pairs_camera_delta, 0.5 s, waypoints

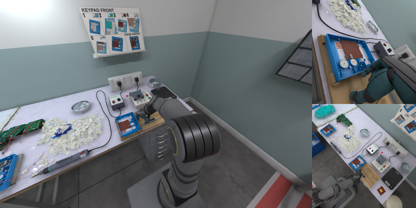R -92 109 675, 0 76 65, -86 -34 39, 26, tips 13 12 105, 13 63 105, 5 37 62. Base. Head -29 41. Camera 580, 0 -76 -65

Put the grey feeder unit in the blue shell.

position x=+50 y=-16 z=+24 rotation rx=+0.3 ry=+22.2 rz=+19.7 grip=-9 thumb thumb_x=+0 thumb_y=+6 thumb_z=+0 index index_x=+0 index_y=-6 index_z=-1 middle middle_x=+0 middle_y=-1 middle_z=+0 | base forward=+0 left=+0 turn_left=+0.0
